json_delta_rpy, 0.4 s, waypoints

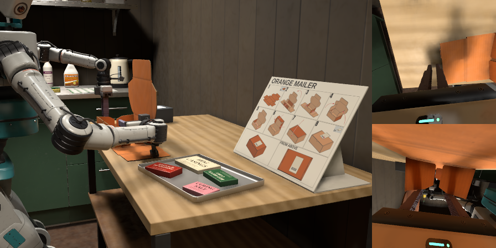R 456 -140 910, 11 99 -4, -99 11 -1, 74. L 507 277 852, 0 0 -100, -12 -99 0, 14. Base. Camera -113 -1413 1169, 53 83 -19, 84 -54 0

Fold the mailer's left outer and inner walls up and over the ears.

{"right": {"position": {"x": -1.0, "y": -1.5, "z": -10.8}, "rotation": {"roll": -0.9, "pitch": 0.5, "yaw": 0.0}, "grip": 0.59}, "left": {"position": {"x": -0.4, "y": -15.9, "z": -20.1}, "rotation": {"roll": 0.1, "pitch": -0.2, "yaw": 0.0}}, "base": {"forward": 0.0, "left": -0.1, "turn_left": 0.0}}
